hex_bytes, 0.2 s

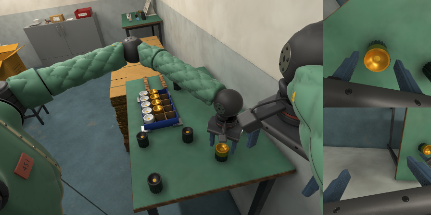R 183 320 213, 0 100 0, -44 0 90, 110. L 166 571 467, 0 100 0, -83 0 56, 68. Base. Camera 638, -7 61 79, 99 12 0

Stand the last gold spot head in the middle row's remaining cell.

8008008008008008000007F97FE85D80080080061F800800800
